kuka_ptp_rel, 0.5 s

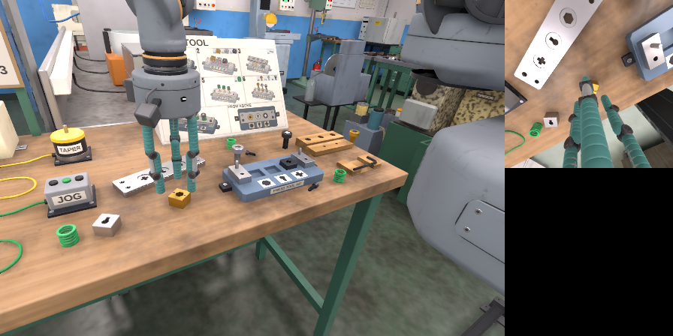R joints -33 -4 46 109 -7 29 18, 481 301 53, 0 0 -100, 20 -98 0, 48. Torso joints 843. Camera 49 396 335, 74 -45 -50, -48 -87 7

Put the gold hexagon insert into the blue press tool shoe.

PTP_REL {A1 -0.06, A2 -0.13, A3 1.65, A4 -0.10, A5 0.42, A6 -1.78, A7 -0.02}
